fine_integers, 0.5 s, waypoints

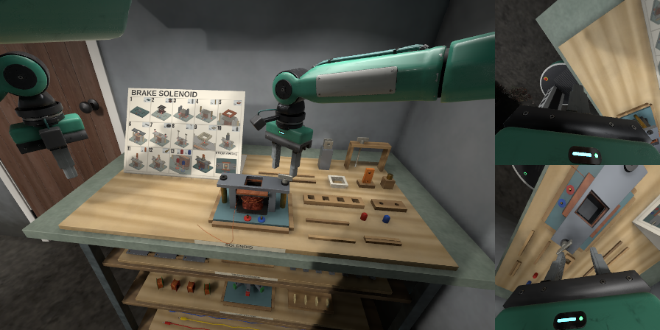R 444 -307 139, 1 1 -100, 77 64 1, 50. L 378 194 177, 1 -1 -100, 64 -77 1, 0. Base. Camera -66 -195 448, 86 -2 -50, -3 -100 0
44427,-30721,13939,13397,28399,169,4996,37755,19390,17698,29504,10590,65,0,0,0,0

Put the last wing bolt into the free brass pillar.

41371,-29612,13951,10667,29515,108,5031,37727,19434,17696,29507,10592,83,0,-4,-14,-7
